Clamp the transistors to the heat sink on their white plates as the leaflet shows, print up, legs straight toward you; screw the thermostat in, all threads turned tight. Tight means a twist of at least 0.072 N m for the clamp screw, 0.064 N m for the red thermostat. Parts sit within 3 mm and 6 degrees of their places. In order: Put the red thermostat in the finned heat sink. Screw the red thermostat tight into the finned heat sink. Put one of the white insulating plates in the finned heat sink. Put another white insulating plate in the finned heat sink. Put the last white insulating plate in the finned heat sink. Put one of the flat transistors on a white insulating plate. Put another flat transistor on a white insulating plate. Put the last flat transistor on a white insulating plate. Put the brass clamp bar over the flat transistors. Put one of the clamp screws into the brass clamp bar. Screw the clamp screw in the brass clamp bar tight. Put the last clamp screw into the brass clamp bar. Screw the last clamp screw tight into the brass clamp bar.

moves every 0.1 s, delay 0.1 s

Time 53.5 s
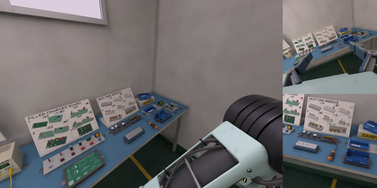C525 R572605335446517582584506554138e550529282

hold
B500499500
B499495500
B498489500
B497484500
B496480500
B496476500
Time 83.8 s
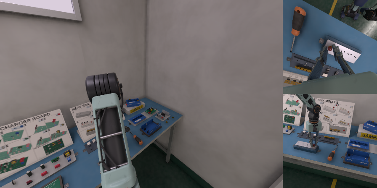C525 R459664385501600499519499402022e473530327

R500500500501443500500
R500500500501443500500
R500500499500442500500
R500500500500442500500
R501501500500443500500
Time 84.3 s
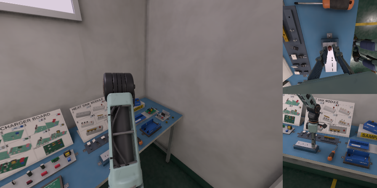C525 R459664385500600500596500473022e483530330

R501501500500447500500e514502504
R500500500500464500500
R499499500500482500478
R500500500500494500500
hold
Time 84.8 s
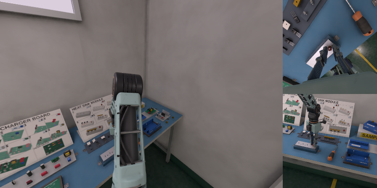C525 R459664385500600500598500519015e487531331

hold
hold
hold
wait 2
R500501500500524500500
R500501500500549500500
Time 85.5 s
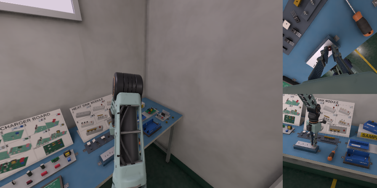C525 R459664385500600500600500504015e486531331

R500501500500557500500
R500501500500559500500
R500501500500559500500
R500501500500559501500
R500501500500558501500
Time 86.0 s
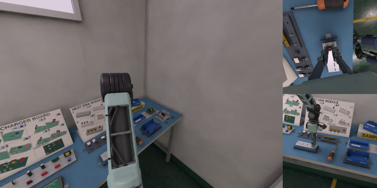C525 R459664385501600500558499418015e476530328

R500501500500558500500
R500501500499559500500
R500501500499558500500
R500501500500558500500
R500501500500558500500
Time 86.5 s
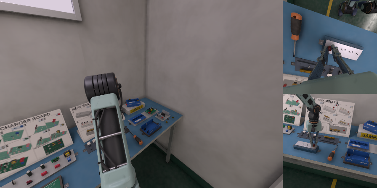C525 R459664385500600500443500418015e467530325

R500501500499558500500e478505495
R499501500499557500500
R499501500499558501500
R499502500500558501500
R500502500500558500500
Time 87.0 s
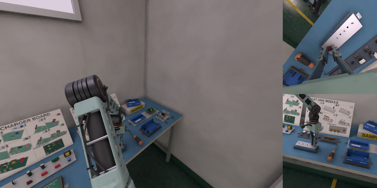C525 R459664385500600499400500503015e456533322

R499502500500558500500
R499502500500559500500
R499502500499559501500e477512495
R499502500500557501500
R499502500500558500500
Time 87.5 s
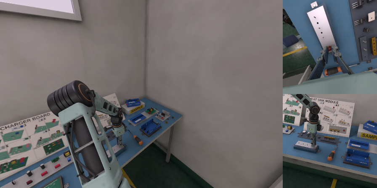C525 R459664385500600500469500595015e445538319

R500502500499558500500
R500502500499558500500
R500502500500558500500
R500502500499559500500
R500502500499558500500e480519496
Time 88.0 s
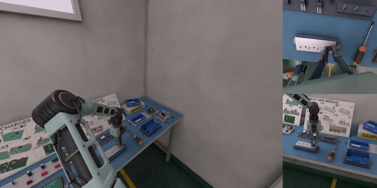C525 R459664385500600500563500578015e435545316

R500502500499554500500
R500502500500533500500
R500502500500512500500
hold
hold
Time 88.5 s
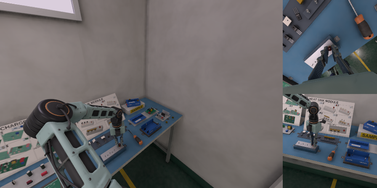C525 R459664385500600500597500525015e430550315

R500502500499499500510
R500502500499499500507
hold
hold
R500500499500496500500
